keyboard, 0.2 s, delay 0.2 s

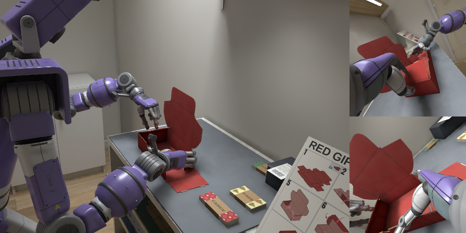R -2 532 990, -20 27 94, 97 19 16, 96, tips 15 -37 106, 22 130 107, 4 130 108, -13 131 104. L -83 500 1141, 26 93 -25, -67 36 65, 26, tips 15 -18 124, 15 -75 126, 6 -43 74, -10 -40 66. Base. Camera 1411, 1 37 93, 100 -2 0

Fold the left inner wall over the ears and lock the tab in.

L> d1 f1 s2
